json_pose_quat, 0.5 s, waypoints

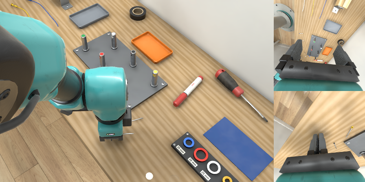R 567 -92 30, 1 0 -100, 56 83 0, 4. L 674 358 296, 0 1 -100, 99 16 0, 94. Camera 408 -373 645, 38 45 -81, 79 -61 2
{"right": {"position": [0.567, -0.092, 0.030], "rotation": [0.003, 0.295, 0.956, 0.001], "gripper": 0.004}, "left": {"position": [0.674, 0.358, 0.296], "rotation": [0.003, -0.646, -0.763, -0.001], "gripper": 0.094}}

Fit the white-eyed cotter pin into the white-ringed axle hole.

{"right": {"position": [0.606, -0.011, 0.089], "rotation": [0.003, 0.155, 0.988, 0.003], "gripper": 0.000}}
